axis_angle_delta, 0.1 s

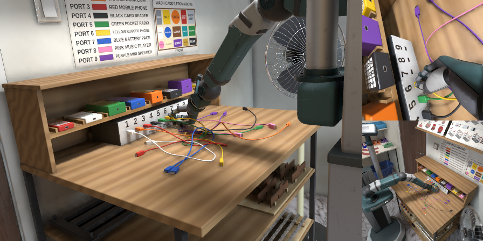R 228 787 826, -20 97 -15, 55 -2 -84, 0, tips 18 40 124, 24 52 124, 5 57 126. Base. Camera -684 8 1117, 75 61 -25, 61 -79 -8

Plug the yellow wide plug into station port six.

position: -0.1 0.0 0.0; gripper: 0.7; thumb: 0.0 -0.5 0.0; index: 0.0 0.5 0.0; middle: 0.0 0.5 0.0
